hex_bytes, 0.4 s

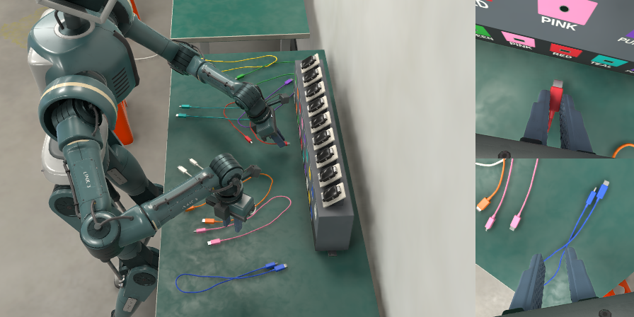R -43 1250 980, 4 100 6, 84 0 -54, 24. L 99 1377 1397, 48 88 2, 4 0 -100, 13. Base. Camera 1427, -2 72 69, 100 2 0

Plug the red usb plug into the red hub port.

800800800800800800C8A8F7810863800800800FFF800800800
